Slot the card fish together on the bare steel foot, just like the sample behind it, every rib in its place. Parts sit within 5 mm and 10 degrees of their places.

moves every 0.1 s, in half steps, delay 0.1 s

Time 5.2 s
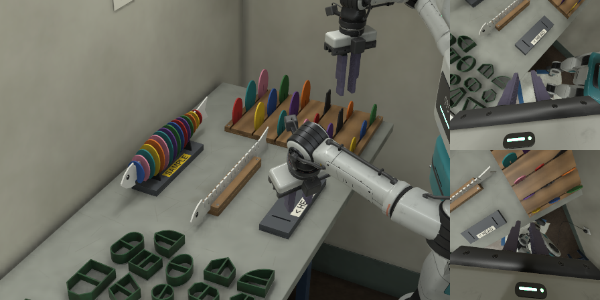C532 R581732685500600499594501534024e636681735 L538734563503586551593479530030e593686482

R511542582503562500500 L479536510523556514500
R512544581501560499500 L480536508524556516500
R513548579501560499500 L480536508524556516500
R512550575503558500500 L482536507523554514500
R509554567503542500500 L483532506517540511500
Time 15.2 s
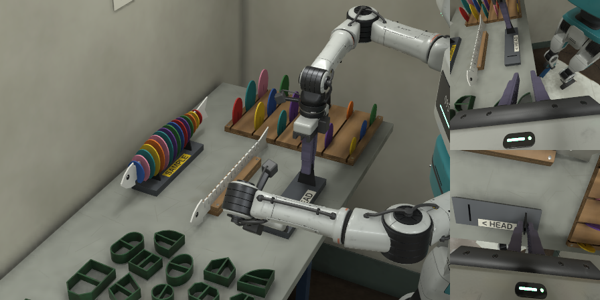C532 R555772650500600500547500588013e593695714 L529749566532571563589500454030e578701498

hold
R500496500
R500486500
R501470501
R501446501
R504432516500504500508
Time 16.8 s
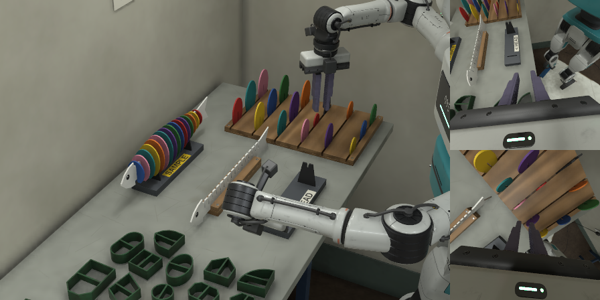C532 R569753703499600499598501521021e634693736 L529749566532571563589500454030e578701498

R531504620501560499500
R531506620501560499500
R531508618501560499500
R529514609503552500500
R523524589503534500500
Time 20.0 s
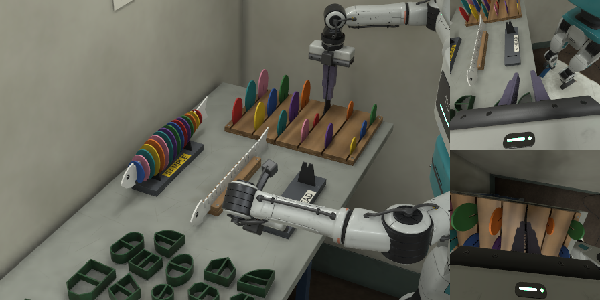C532 R580771749500600500589500454004e654698738 L529749566532571563589500454030e578701498

R499468499
R497442494
R494424483500498500500
R482430448500488500500
R470446409499476499500
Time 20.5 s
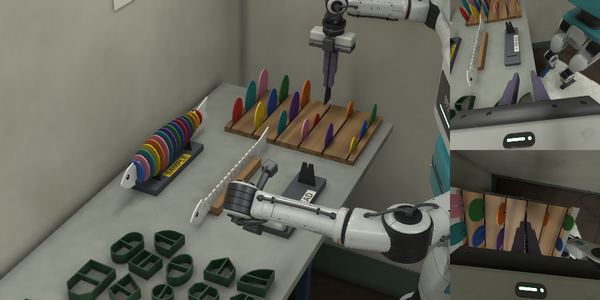C532 R578756743499600500590501457004e653698738 L529749566532571563589500454030e578701498

R461466387499464499500
R459482378499458499500
R459492375499454499500e435482494 Le499500499
R457496374500454500500e428476489
R457494374499454501500e418476482
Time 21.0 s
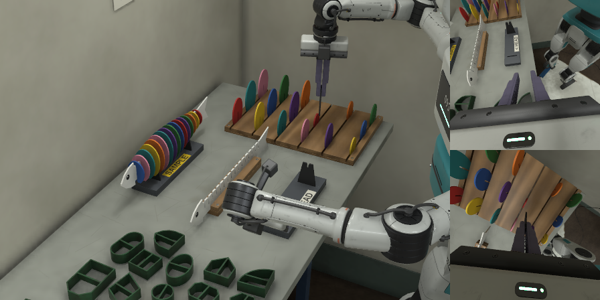C532 R567750710500600501600500496004e636693737 L529749566532571563589500454030e578701498

R457496374497454500500e411482475
R457496374497454500500e404482465
R457496374499454501500e404478457
R457494374499456501500
R459494375497456500500
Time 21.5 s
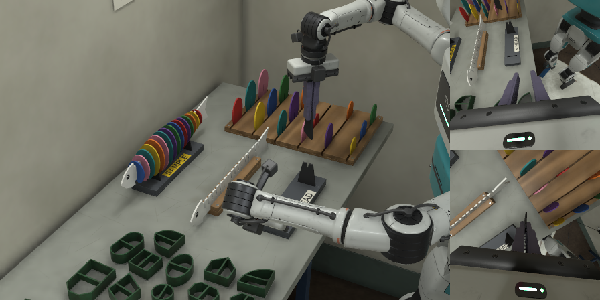C532 R555749674500600501592499539004e609687726 L529749566532571563589500454030e578701498

R459494375497454500500
R457496374499454501500
R457494374499454501500e419484406
R457496374499454501500
R457498374499456501500
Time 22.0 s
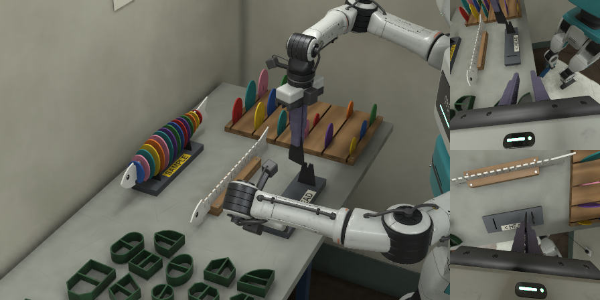C532 R544748639501600500566499575004e585684701 L529749566532571563589500454030e578701498

R459504378499458501500
R463520394499472501500
R470538415500486503500
R482560453
R493572487
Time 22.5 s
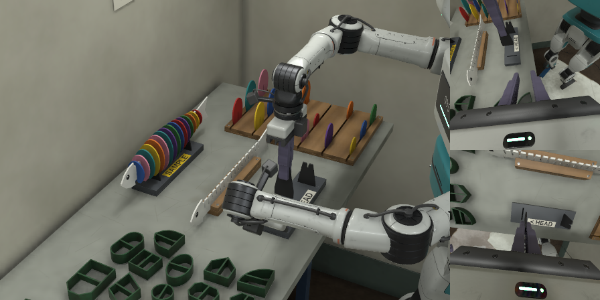C532 R536753613501600501546499589004e575687678 L529749566532571563589500454030e578701498

R499560501
R500540503
R499518501
hold
R500500500
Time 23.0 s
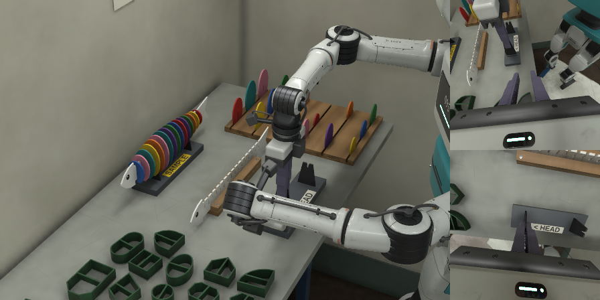C532 R535765613500600500547500588004e574693677 L529749566532571563589500454030e578701498

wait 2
R500504500
R500508500
R500510500
R500508500
R499508501
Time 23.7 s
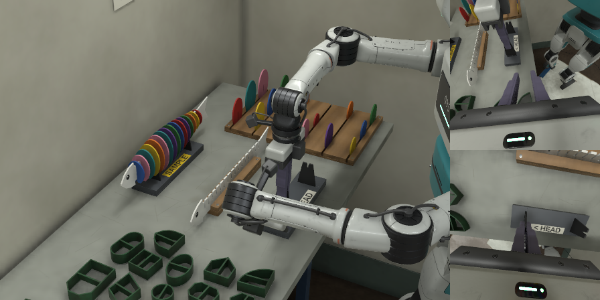C532 R535767613500600500547500588004e574694677 L529749566532571563589500454030e578701498

R499510501
R500510500
R500510500
R500514500
R500514500
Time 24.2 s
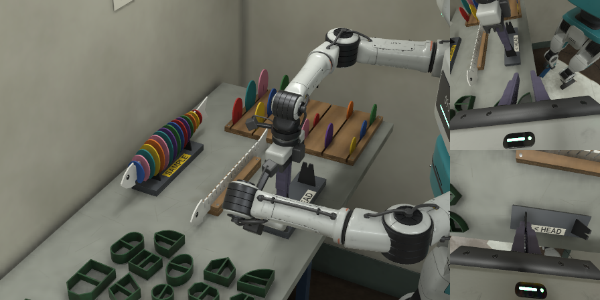C532 R535769612500600500547500588004e574696676 L529749566532571563589500454030e578701498

R500512500
R500512500
R500512500
R500512500
hold
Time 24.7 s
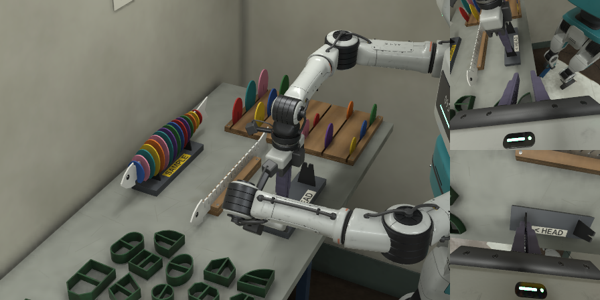C532 R535772612500600500547500588004e574697676 L529749566532571563589500454030e578701498

hold
hold
R500500500
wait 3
R500500500500500500510
R500500500500500500509
hold
hold
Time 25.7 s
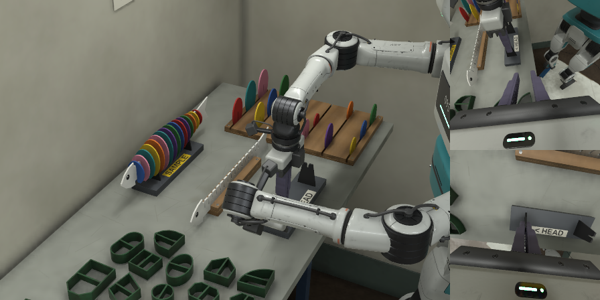C532 R535772612500600500547500588006e574697676 L529749566532571563589500454030e578701498

R500496500
R500486500
R499468501
R497444503
R493434510500506500512
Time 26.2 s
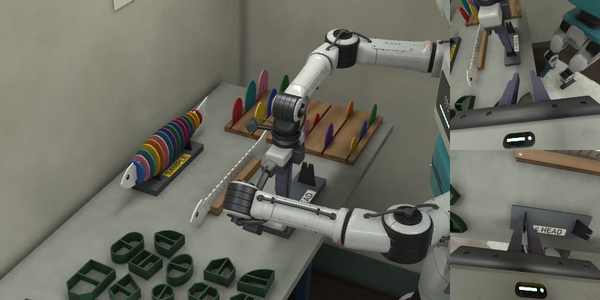C532 R535767613500600500547500588013e574693677 L529749566532571563589500454030e578701498

R481444527500524500500
R469464542500542500500
R464484549499556499500
R463494551500562500500
R463502551500564500500
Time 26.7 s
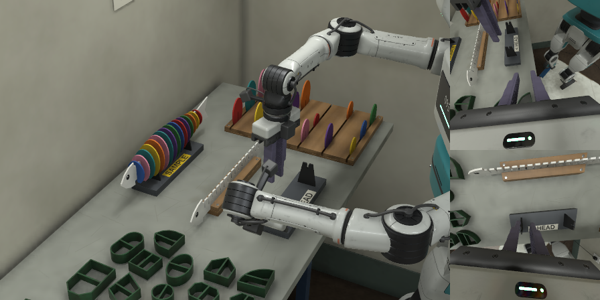C532 R528756622500600500575500566025e576689681 L529749566532571563589500454030e578701498

R463506551500564500500
R463510551501564501500
R461512549501564501500
R463514551500564500500
R464514549500564500500
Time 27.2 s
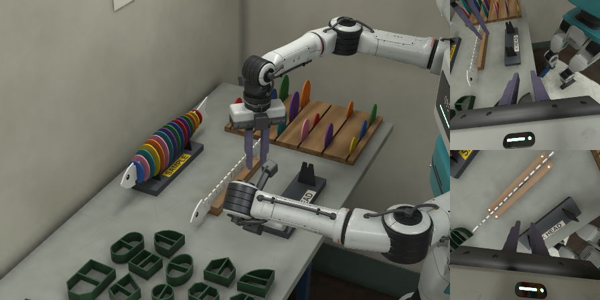C532 R517758636500600500600500510025e576691683 L529749566532571563589500454030e578701498

R464516549501564501500
R464522546501558501500
R464530546501548501500
R471536539501534501500
R481532524
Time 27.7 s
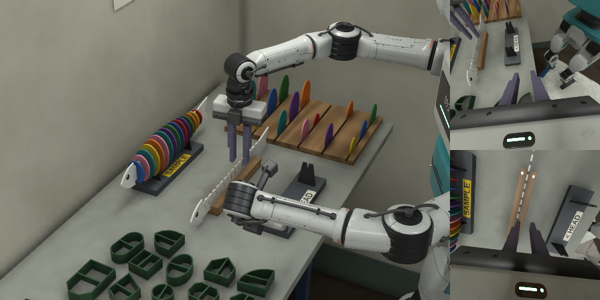C532 R508764650501600500590500457025e575695681 L529749566532571563589500454030e578701498

R491522508
R497512503
hold
hold
hold
